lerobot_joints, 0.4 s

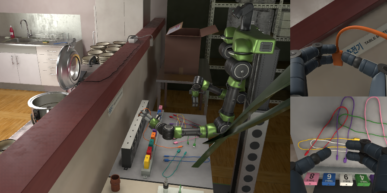R joints -7 -26 141 -41 -107 -107, 289 -259 188, 0 2 -100, -17 98 2, 25, tips 0 -22 130, 12 20 130, -12 20 130. L joints 13 0 91 90 -56 -49, 647 200 318, 84 -22 49, 12 -81 -57, 9, tips 0 13 126, 12 -12 130, -12 -15 131. Torso joints 717. Base. Camera 360 1747 1097, 15 -91 -39, -99 -17 1
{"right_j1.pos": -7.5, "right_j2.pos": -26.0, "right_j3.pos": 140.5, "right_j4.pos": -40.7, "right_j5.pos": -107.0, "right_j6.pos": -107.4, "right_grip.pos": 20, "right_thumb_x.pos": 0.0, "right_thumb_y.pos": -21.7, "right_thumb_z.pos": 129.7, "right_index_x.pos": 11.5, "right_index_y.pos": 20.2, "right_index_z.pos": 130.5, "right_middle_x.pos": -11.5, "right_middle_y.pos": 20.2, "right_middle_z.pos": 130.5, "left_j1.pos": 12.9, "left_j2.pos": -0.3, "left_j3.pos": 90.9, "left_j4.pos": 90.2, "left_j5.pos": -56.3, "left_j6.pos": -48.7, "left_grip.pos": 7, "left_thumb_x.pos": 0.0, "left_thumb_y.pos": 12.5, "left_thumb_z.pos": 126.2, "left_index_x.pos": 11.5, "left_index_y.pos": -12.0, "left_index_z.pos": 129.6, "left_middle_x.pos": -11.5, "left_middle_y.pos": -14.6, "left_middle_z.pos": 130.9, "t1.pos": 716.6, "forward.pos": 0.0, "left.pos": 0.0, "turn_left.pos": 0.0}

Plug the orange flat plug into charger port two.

{"right_j1.pos": -7.5, "right_j2.pos": -26.1, "right_j3.pos": 140.6, "right_j4.pos": -40.7, "right_j5.pos": -107.0, "right_j6.pos": -107.4, "right_grip.pos": 20, "right_thumb_x.pos": 0.0, "right_thumb_y.pos": -22.0, "right_thumb_z.pos": 129.8, "right_index_x.pos": 11.5, "right_index_y.pos": 20.7, "right_index_z.pos": 130.6, "right_middle_x.pos": -11.5, "right_middle_y.pos": 20.7, "right_middle_z.pos": 130.6, "left_j1.pos": 9.0, "left_j2.pos": 3.8, "left_j3.pos": 79.9, "left_j4.pos": 90.7, "left_j5.pos": -42.8, "left_j6.pos": -16.9, "left_grip.pos": 0, "left_thumb_x.pos": 0.0, "left_thumb_y.pos": 0.3, "left_thumb_z.pos": 118.7, "left_index_x.pos": 11.5, "left_index_y.pos": -1.4, "left_index_z.pos": 123.8, "left_middle_x.pos": -11.5, "left_middle_y.pos": -1.2, "left_middle_z.pos": 123.9, "t1.pos": 716.6, "forward.pos": 0.0, "left.pos": 0.0, "turn_left.pos": 0.0}
